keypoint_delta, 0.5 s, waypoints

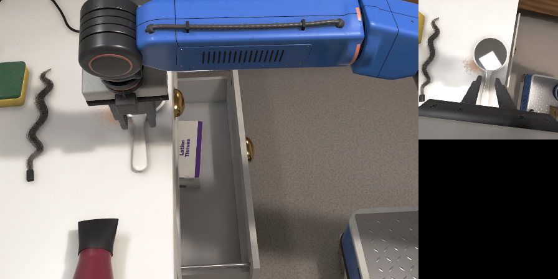R -141 743 582, -1 97 25, 100 -1 8, 40. Camera 1580, -1 81 59, 100 1 0

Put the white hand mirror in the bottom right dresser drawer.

R501527503498500498498501500
